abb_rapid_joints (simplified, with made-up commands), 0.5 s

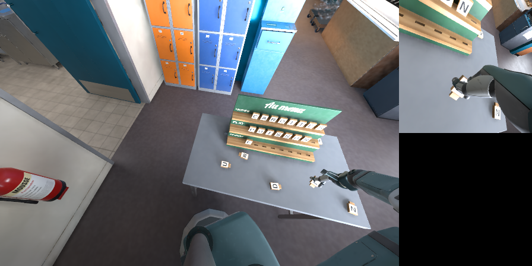R joints -15 49 91 22 -9, 607 158 80, -29 -18 -94, 86 37 -34, 0, tips 52 59 112, 21 42 64, 4 51 120. Torso joints 710. Base. Head 70 58. Camera -36 238 828, 18 50 -84, 94 -34 0
MoveAbsJ [-15.2,49.4,91.5,22.0,-9.2], v10, fine, tool0;
g_MoveTo 0.0;
Set_thumb [52.0,58.7,111.8];
Set_index [20.5,41.8,63.9];
Set_middle [3.9,51.4,119.7];
Set_torso [710.2];
Set_base [0.0,0.0,0.0];
Set_head [69.9,57.6];

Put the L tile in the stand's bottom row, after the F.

MoveAbsJ [-26.8,41.0,110.8,-6.4,-4.1], v300, fine, tool0;
g_MoveTo 0.3;
Set_thumb [46.6,62.1,111.5];
Set_index [20.5,41.8,64.0];
Set_middle [4.5,48.7,118.5];
Set_base [0.1,0.0,0.0];
Set_head [69.8,57.6];
